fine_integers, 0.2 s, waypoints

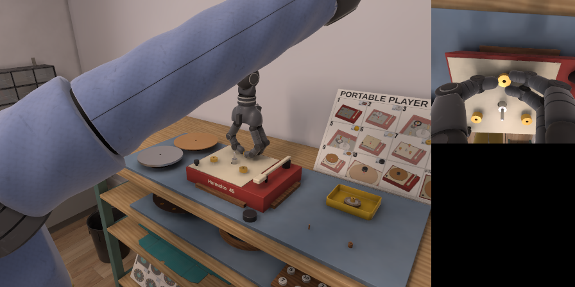R 801 -121 73, -1 0 -100, -2 -100 0, 15, tips 0 -20 159, 15 19 161, -15 14 160. Base. Camera 29 -657 506, 69 61 -39, 65 -76 -3
80104,-12117,7327,-31380,264,107,1459,0,-2034,15909,1517,1922,16054,-1517,1428,16034,0,0,0

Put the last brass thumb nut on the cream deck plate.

80083,-12120,7371,-31382,265,114,2787,0,-2701,15852,1517,2760,16052,-1517,2488,16030,11,64,1
